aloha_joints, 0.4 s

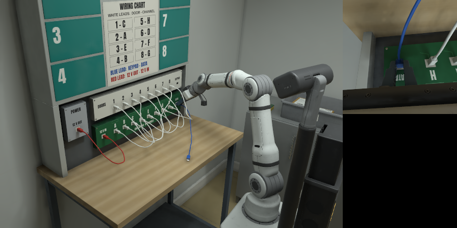R joints 26 13 96 30 33 -42, 653 -226 119, 70 -5 -71, 7 100 0, 14. Torso joints 289. Base. Camera -236 1134 774, 52 -75 -41, -81 -58 2
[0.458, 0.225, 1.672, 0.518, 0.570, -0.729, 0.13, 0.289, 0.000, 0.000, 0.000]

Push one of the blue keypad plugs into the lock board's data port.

[0.452, 0.223, 1.679, 0.518, 0.542, -0.726, 0.25, 0.289, 0.000, 0.000, 0.000]
